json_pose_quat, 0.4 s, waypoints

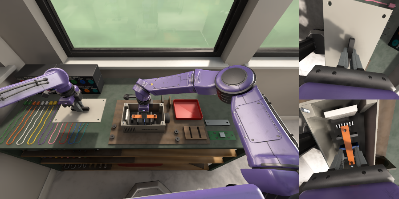R 514 -16 109, 0 0 -100, 100 -9 0, 35. L 538 319 179, 0 0 -100, 100 -9 0, 13. Base. Head -6 52. Camera 126 -7 727, 62 -6 -78, -10 -100 0
{"right": {"position": [0.514, -0.016, 0.109], "rotation": [0.000, 0.739, 0.674, 0.003], "gripper": 0.035}, "left": {"position": [0.538, 0.319, 0.179], "rotation": [0.000, 0.739, 0.673, 0.000], "gripper": 0.013}, "base": [0.000, 0.000, 0.000], "head": [-0.100, 0.900]}

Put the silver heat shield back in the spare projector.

{"right": {"position": [0.507, -0.083, 0.152], "rotation": [0.000, 0.742, 0.671, 0.003], "gripper": 0.038}, "left": {"position": [0.537, 0.319, 0.180], "rotation": [-0.001, 0.739, 0.674, 0.002], "gripper": 0.007}, "head": [-0.091, 0.899]}
